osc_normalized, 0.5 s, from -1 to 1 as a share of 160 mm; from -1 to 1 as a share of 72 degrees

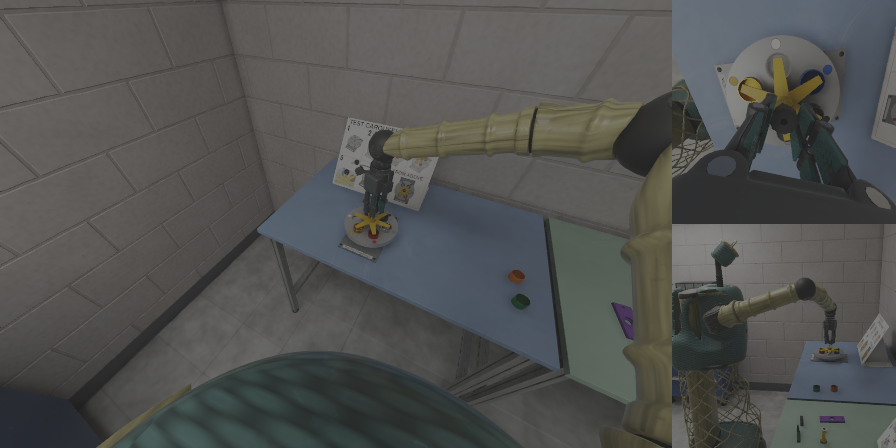R 746 107 926, 0 0 -100, 84 -54 0, 30. Camera 127 27 1466, 66 24 -71, 34 -94 0

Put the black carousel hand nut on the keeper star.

[-0.008, 0.000, -0.040, -0.003, -0.001, 0.001, 0.67]
